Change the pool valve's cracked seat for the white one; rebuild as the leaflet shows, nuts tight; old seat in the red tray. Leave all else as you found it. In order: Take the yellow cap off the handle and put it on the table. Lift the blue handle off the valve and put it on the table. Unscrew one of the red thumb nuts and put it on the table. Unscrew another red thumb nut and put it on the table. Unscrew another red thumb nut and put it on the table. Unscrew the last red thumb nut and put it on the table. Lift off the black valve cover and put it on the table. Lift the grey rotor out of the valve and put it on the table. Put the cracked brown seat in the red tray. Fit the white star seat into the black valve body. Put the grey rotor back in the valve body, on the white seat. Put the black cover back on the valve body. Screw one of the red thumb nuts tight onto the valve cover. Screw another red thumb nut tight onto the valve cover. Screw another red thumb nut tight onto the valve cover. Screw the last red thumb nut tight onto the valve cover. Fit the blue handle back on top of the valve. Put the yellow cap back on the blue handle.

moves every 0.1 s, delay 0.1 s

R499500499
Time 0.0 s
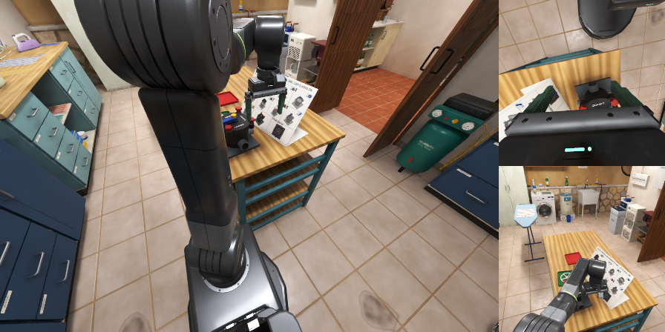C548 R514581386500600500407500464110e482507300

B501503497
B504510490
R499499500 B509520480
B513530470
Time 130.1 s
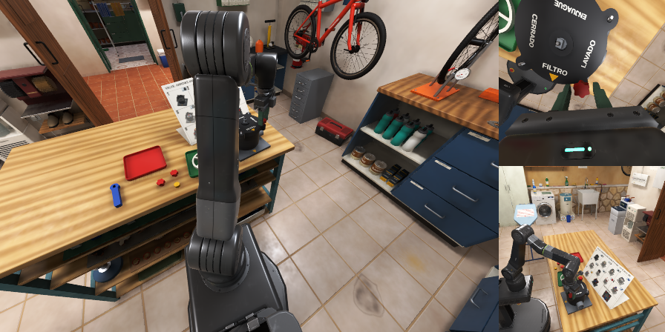C548 R516609418500600500562500579042e487519335

R500499498
R500499499500500500490
R500499499500500500490
R500499499500500500490
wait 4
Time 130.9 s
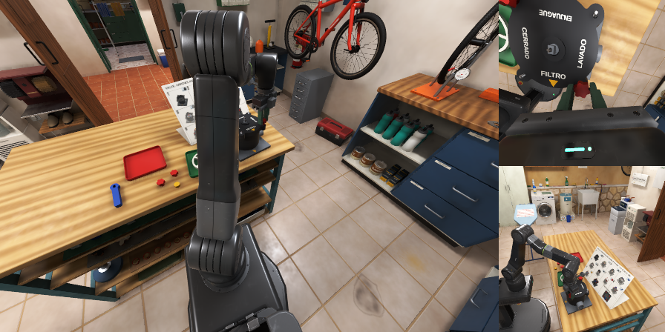C548 R516609418499600500565500576030e487519335

hold
R500499498500476499500
R500499498500453499500
R500499499500445500500
R500499499500444500500
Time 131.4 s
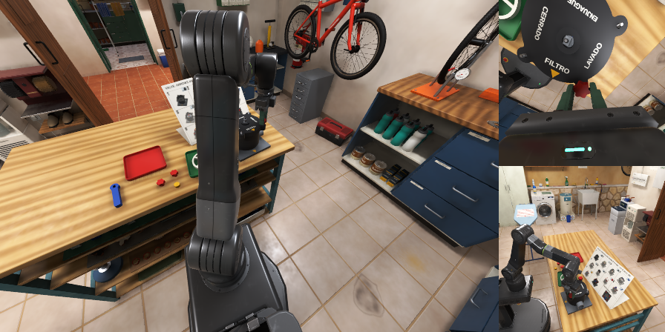C548 R516609418500600500515500599030e487519335

R500499499500444500500
R500499499500445500500
R500499499501445500500
R500499499501444500500
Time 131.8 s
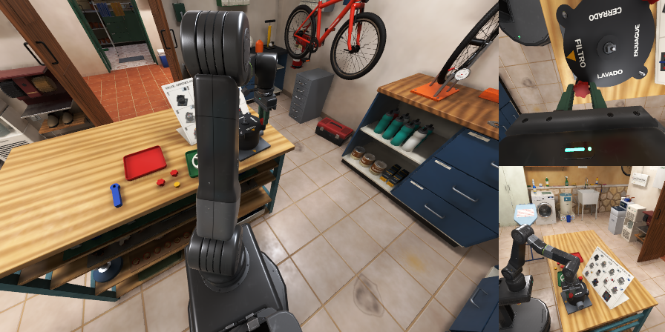C548 R516609418500600500437500578030e487519335

R500499499501444500500
R500499499501444500500
R500499499501444500500
R500499499501444500500
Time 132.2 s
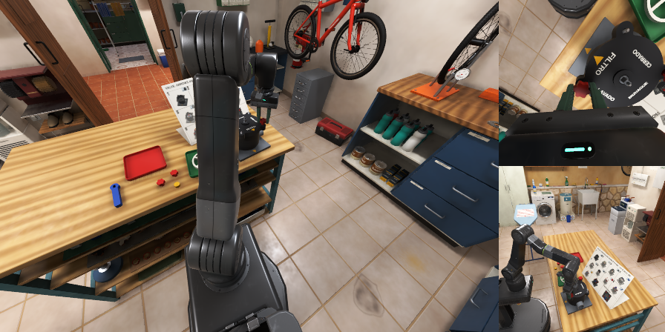C548 R516609418500600500400500504030e487519335

R500499499500445500500
R500499499500445500500
R500499499501444500500
R500499499500444500500
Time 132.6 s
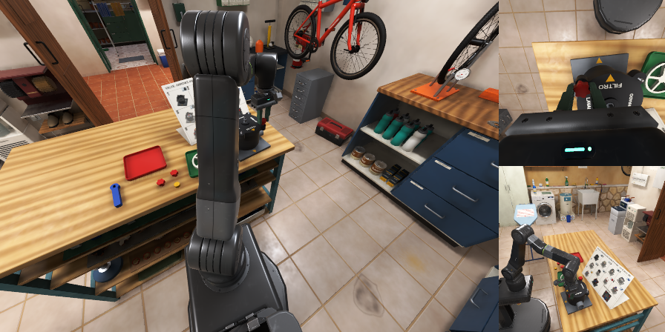C548 R516608418500600500430500428030e487519335

R500499499500444500500
R500499499501444500500
R500498499500445500500
R500497499500445500500
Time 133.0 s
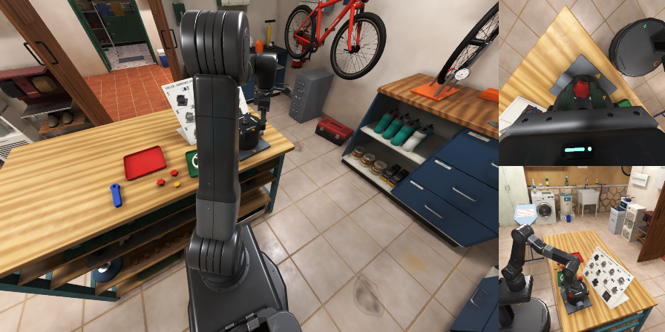C548 R516608418500600500507500400030e487519335

R500497499501444500500
R500496499501448500500
R499497498500468500500
R499499498500488500500
